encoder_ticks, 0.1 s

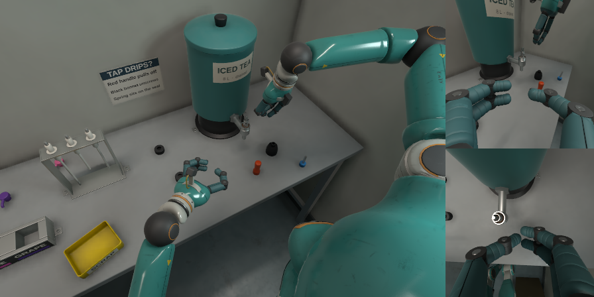R joints 94 92 -72 120 -93 79 -24, 464 -328 201, 25 -7 -96, -24 -97 1, 0, tips 0 -6 139, 12 9 142, -12 9 142. L joints 46 32 -33 114 -110 43 -113, 459 -78 171, 26 -93 -27, -96 -27 -1, 24, tips 0 21 129, 12 -20 131, -12 -20 131. Torso joints 450. Base. Camera 174 204 756, 41 -47 -78, -74 -67 1
3119,3092,1226,3418,992,2943,1775,0,0,-6,139,12,9,142,-12,9,142,2566,2411,1674,3341,794,2533,767,24,0,21,129,12,-20,131,-12,-20,131,450,0,0,2048

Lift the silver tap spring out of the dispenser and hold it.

3145,3023,1241,3350,1009,2975,1729,25,0,-22,145,12,20,146,-12,21,147,2567,2411,1674,3342,794,2533,767,24,0,21,129,12,-20,131,-12,-20,131,450,0,0,2048
